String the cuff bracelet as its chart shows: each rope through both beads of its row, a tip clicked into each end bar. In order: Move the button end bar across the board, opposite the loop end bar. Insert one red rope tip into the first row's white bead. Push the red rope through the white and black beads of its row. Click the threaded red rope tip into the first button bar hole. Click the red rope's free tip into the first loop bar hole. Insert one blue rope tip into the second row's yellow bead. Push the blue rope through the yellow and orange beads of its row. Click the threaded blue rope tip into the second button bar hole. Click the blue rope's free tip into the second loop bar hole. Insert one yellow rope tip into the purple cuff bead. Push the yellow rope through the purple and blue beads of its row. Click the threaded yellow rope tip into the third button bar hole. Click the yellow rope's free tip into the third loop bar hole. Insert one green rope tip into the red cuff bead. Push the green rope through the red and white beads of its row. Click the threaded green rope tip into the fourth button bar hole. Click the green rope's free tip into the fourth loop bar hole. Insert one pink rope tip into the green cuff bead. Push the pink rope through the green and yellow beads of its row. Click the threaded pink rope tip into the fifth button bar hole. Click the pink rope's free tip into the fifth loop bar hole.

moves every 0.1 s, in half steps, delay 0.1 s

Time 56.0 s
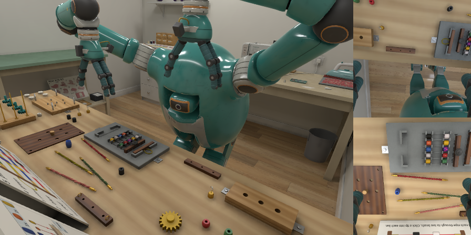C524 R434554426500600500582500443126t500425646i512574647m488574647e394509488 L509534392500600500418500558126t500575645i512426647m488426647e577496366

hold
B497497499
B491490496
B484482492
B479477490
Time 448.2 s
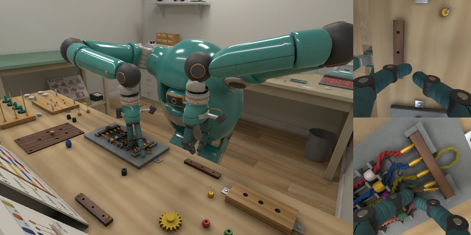C524 R466599414501600500539500408045t500493644i512604628m488508647e406532459 L515584386504600505439506421048t500509645i512491646m488397628e586510377

R497506497497504500500
R496506493496510498500
R493508490493512498500
R493508487493512498500
R493508487493514498500
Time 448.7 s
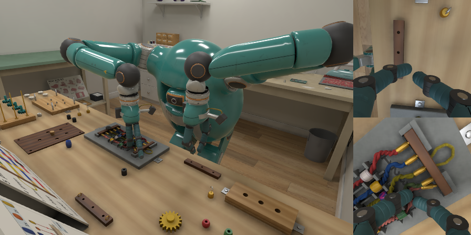C524 R465599412501600497534496406047t500492644i512604628m488508647e406533460 L515584386504600505439506421048t500509645i512491646m488397628e586510377

R495510486493514498500
R495510486493514498500
R495510486493514498500
R496510490493510498500
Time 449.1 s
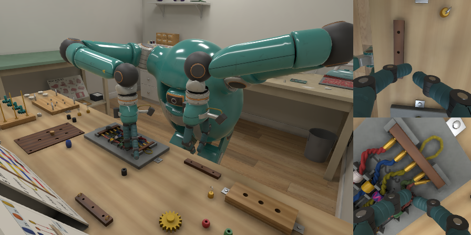C524 R464599410502600492524492403049t500490645i512604628m488508647e405533461 L515584386504600505439506421048t500509645i512491646m488397628e586510377

hold
hold
R500498497
R497482500500502500500
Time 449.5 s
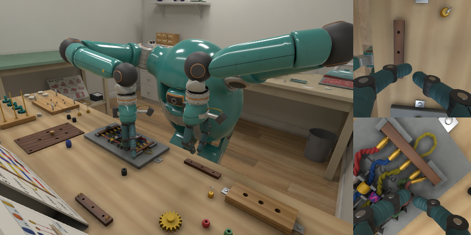C524 R464599409503599490521490403049t500490645i512604628m488508647e404533462 L515584386504600505439506421048t500509645i512491646m488397628e586510377

R492470500500508500500
R484464498499514501500
R487476498499512501500
hold
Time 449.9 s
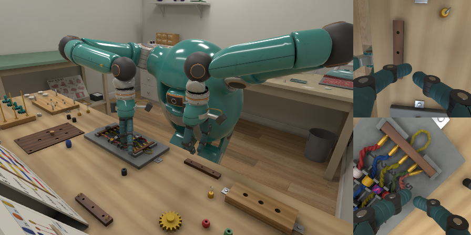C524 R462593409501599490515490402048t500491645i512604628m488508647e404530463 L515584386504600505439506421048t500509645i512491646m488397628e586510377

hold
hold
R515512508
R528522512
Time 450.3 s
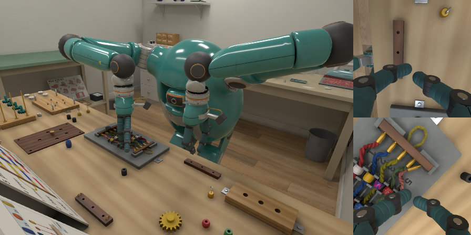C524 R463594410501599490514490402048t500491645i512604628m488508647e404530463 L515584386504600505439506421048t500509645i512491646m488397628e586510377

R524524511
R515520508
R506518503
R501516501e501500499
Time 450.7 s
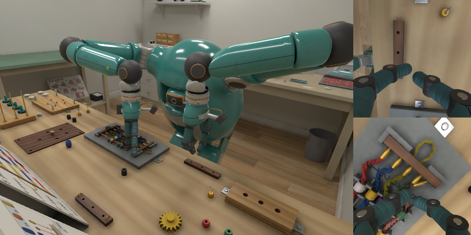C524 R467598411501599490514490402048t500491645i512604628m488508647e405532461 L515584386504600505439506421048t500509645i512491646m488397628e586510377

Re499498501
R500504500
hold
hold
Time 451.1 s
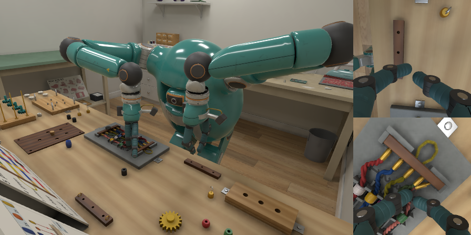C524 R467599412501599490514490401047t500492645i512604628m488508647e405532461 L515584386504600505439506421048t500509645i512491646m488397628e586510377

R496504493
R492504488
R489504486
R489504486
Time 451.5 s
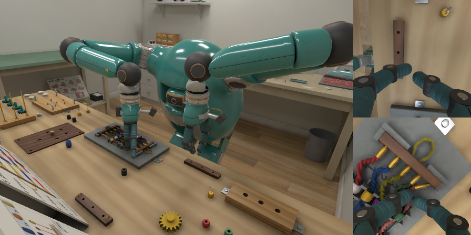C524 R465599410501599490514490402047t500492645i512604628m488508647e405532461 L515584386504600505439506421048t500509645i512491646m488397628e586510377

R489504483
R489504483
R491504484
R491504484
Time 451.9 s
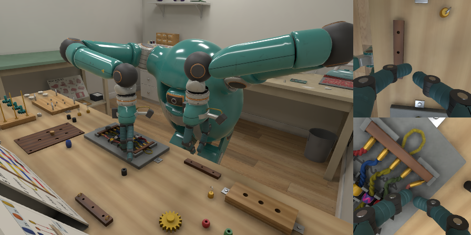C524 R463599406501599490514490401047t500492645i512604628m488508647e406533460 L515584386504600505439506421048t500509645i512491646m488397628e586510377

R492504486
R495504486
R496502490499498499500
R499498496
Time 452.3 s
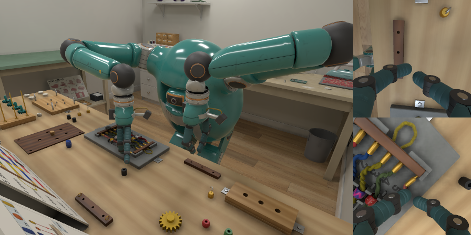C524 R462599404501599490514490402049t500490645i512604628m488508647e406533460 L515584386504600505439506421048t500509645i512491646m488397628e586510377

R500490497
R501482499500498500500
R501480501500490500500
R500482506500478500500
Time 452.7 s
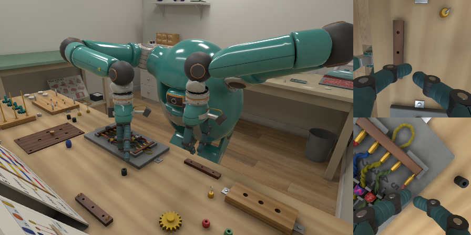C524 R462596404502599490518489402048t500490646i512604628m488508647e406532460 L515584386504600505439506421048t500509645i512491646m488397628e586510377

R501484507500472500500
R501486507500474500500
R500492503500484500500
R500496500
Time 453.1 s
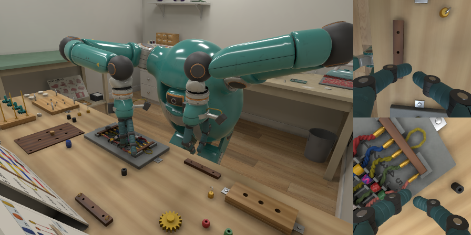C524 R462593405504599490534489407048t500491645i512604628m488508647e405531461 L515584386504600505439506421048t500509645i512491646m488397628e586510377

hold
hold
R508512503500514500500e506496495
R517522503500526500500
R518526505500528500500
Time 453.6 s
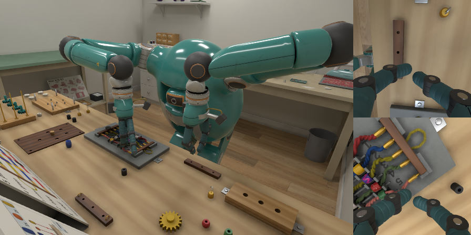C524 R464594405503599490528489405048t500491645i512604628m488508647e406531460 L515584386504600505439506421048t500509645i512491646m488397628e586510377

R514524503500526500500
R510520502
R504514502500504500500
R500512500
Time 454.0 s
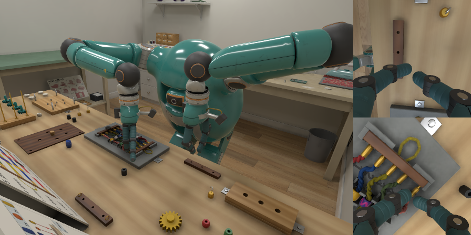C524 R466599406502599490514489402048t500491645i512604628m488508647e407533459 L515584386504600505439506421048t500509645i512491646m488397628e586510377

R500510500
R500508500t500501500
Rt500502499
Rt500504498
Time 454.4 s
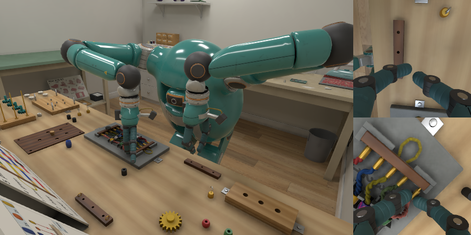C524 R466600406502599489514489402047t500492645i512604628m488508647e407533459 L515584386504600505439506421048t500509645i512491646m488397628e586510377

Rt500504497
hold
Rm500500501
Rt500505497m500493497
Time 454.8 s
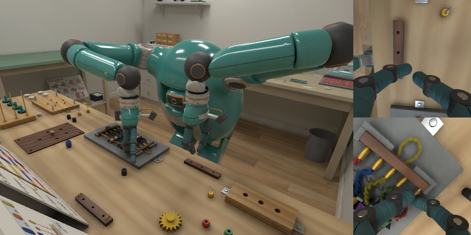C524 R466600406502599489514489402043t500496642i512604628m488508646e407534458 L515584386504600505439506421048t500509645i512491646m488397628e586510377

Rt500508496m500489493
Rt500511494m500487492
Rt500513492m500485491
Rt500515490m500483490
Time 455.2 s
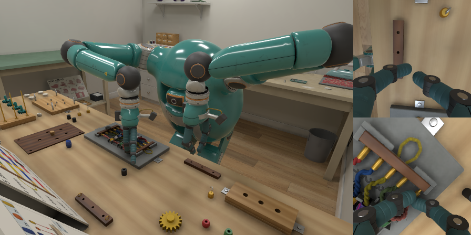C524 R466601406502599489514489402041t500497642i512604628m488506644e407534458 L515584386504600505439506421048t500509645i512491646m488397628e586510377

Rt500516489m500481489
hold
Rt500517488
Rt500518488
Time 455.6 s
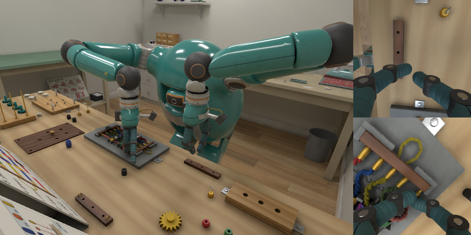C524 R466601406502599490514489402041t500497641i512604628m488506644e407534458 L515584386504600505439506421048t500509645i512491646m488397628e586510377

hold
hold
R500498503500498500500
R498496507500496500500
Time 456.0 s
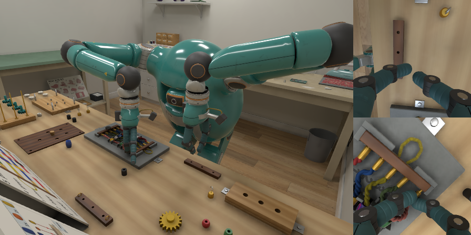C524 R466601406502599490515489402040t500498641i512604628m488506644e407534459 L515584386504600505439506421048t500509645i512491646m488397628e586510377

R500496508500494500500
R501498510500492500500
R503500509500492500500
R504500507500494500500
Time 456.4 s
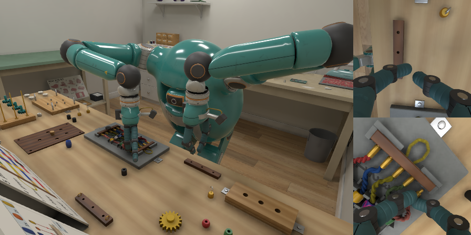C524 R467600408502599490520489403040t500498641i512604628m488506644e406534460 L515584386504600505439506421048t500509645i512491646m488397628e586510377

R504500504
hold
hold
hold
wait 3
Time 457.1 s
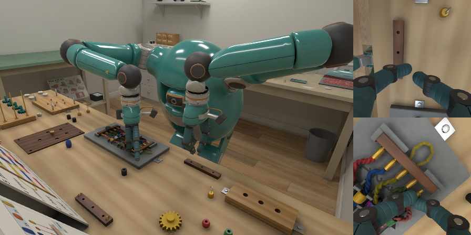C524 R467600409502599490521489403040t500498641i512604628m488506644e406534460 L515584386504600505439506421048t500509645i512491646m488397628e586510377

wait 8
R501500499501502501500
R503498497503504503500
R504498496503504503500
R504500496
